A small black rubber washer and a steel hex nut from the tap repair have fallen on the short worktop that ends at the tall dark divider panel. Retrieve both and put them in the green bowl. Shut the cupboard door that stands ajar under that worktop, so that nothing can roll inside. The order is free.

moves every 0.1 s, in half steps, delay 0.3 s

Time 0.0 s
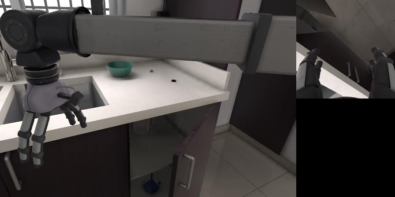C526 R444573342500600500466500406126t518426647i518574647m482574647r482426647e469511338

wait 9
R502500502
R519500505t500506500i500494500m500494500r500506500
R538500510500502500500t500512500i500489500m500489500r500511500
R564500515500504500500t500511500i500489500m500489500r500511500
R580500519500506502500t500509499i500489499m500489499r500510499
R595500522500506502500t500506500i500489500m500489500r500511500
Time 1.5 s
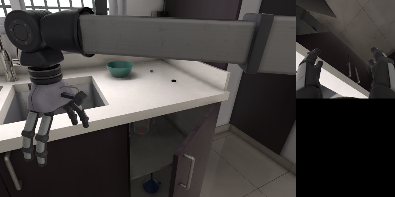C526 R447573343500600500466500406124t518430647i518570647m482570647r482430647e470511338

R602500525500506500500t500505500i500489500m500489500r500511500
R606500526500506500500t500505500i500488500m500488500r500512500
R606500524500508500500t500507500i500489498m500489498r500511498
R604500527502508500500t500508500i500489493m500489493r500511493
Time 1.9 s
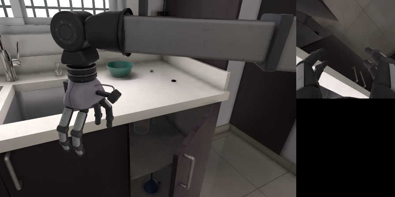C526 R465573347499600500462500408097t518442647i518555647m482555647r482444647e487511341

R604500527502506500500t500508500i500488487m500488487r500512487
R604500525500506500500t500509497i500488486m500488486r500512486
R604500525500506500500t500509494i500490491m500490491r500511491
R604500527502506500500t500509491i500496496m500496496r500504496
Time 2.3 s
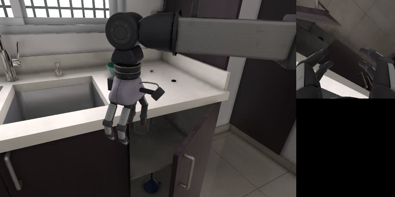C526 R488573353498600501457500410074t518450647i518540643m482540643r482459643e511511345

R602500525502506500500t500510488i500497499m500497499r500503499
R602500525500508502500t500511489
R604500525500508502500t500509498i500493497m500493497r500508497
R604500525500506500500t500495505i500499500m500499500r500501500
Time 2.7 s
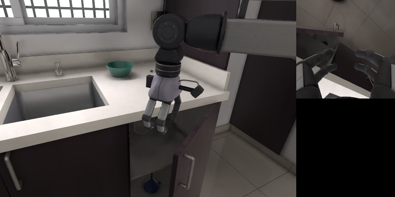C526 R511573359498600501453500412051t518463639i518530631m482530631r482471631e534511349

R604500527502506500500t500497500
R602500527502506500500t500500496r500497501
R604500525500506500500t500505495
R595500522500506500500
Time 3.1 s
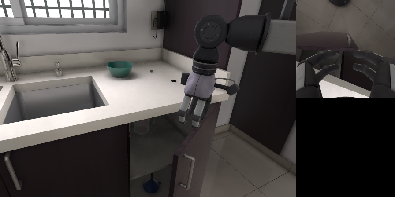C526 R534573364496600501448499415042t518468636i518526630m482526630r482475630e556511352

R581500521502506500500t500499500i500498499m500498499r500502499
R562500516t500501500i500501500m500501500r500499500
R540500509i500501500m500501500r500499500
R519500505500502498500t500502499i500501500m500501500r500499500
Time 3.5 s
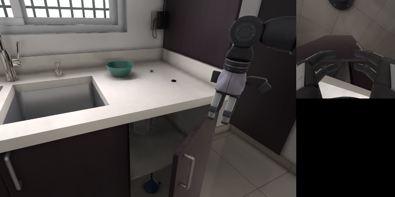C526 R556573370496600502444499417040t518471631i518527631m482527631r482472631e578511355

hold
hold
hold
hold
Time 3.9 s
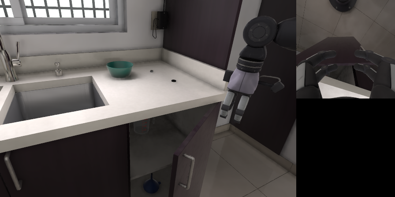C526 R563573371496600502443500418040t518472631i518528631m482528631r482472630e587511356

R500504500
R500514500e502514498
R500524500e502524498
R500534500e502534498
R500542500e502540498
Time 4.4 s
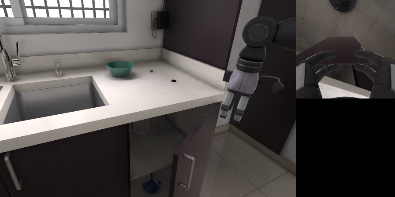C526 R563573372497600502443500418039t518472630i518528631m482528631r482472630e586512356

R500550500e500544498
R500556500e500544500
R500554500e500542500
R500556500e500544498
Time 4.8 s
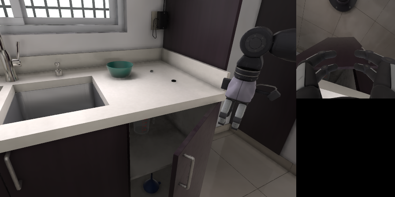C526 R563580372497600502443500418039t518472630i518528631m482528631r482472630e586519356

R500554500e502542498
R500558500e502544498
R500556500e502542498
R500556500e502544498
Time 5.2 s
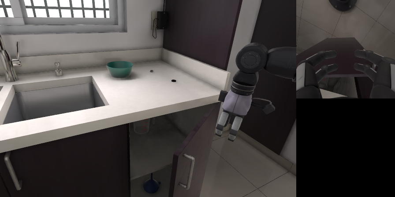C526 R563590371497600502443500418039t518472630i518528631m482528631r482472630e586529356

R500556500e502542498
R500556500e502542498
R500554500e502542498
R500558500e502542500
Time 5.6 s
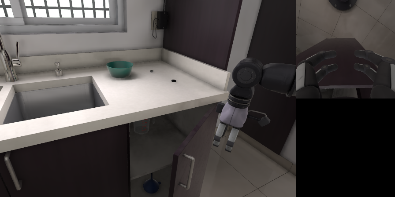C526 R563600371497600502443500418039t518472630i518528631m482528631r482472630e586539356

R500556500e502544500
R500556500e502542498
R500556500e502542498
R500556500e502544498
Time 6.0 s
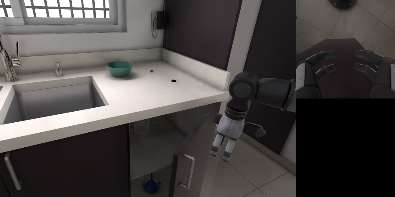C526 R563610371497600502443500418039t518472630i518528631m482528631r482472630e586549356

R500556500e502544498
R500554500e502542500
R500554500e502542500
R500550500e502544498
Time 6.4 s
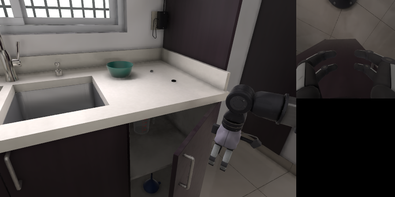C526 R563620371497600502443500418039t518472630i518528631m482528631r482472630e586559356

R500540500e502540498
R500526500e502526498
R500512500e502512498
hold
